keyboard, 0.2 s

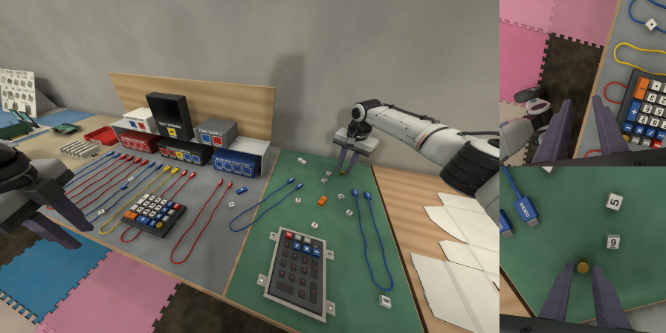R 393 444 534, 14 98 12, -65 0 76, 27. L -380 351 190, 0 100 0, -6 0 100, 29. Base. Head -8 39. Camera 477, 0 63 78, 100 0 0

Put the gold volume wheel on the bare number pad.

R> f6
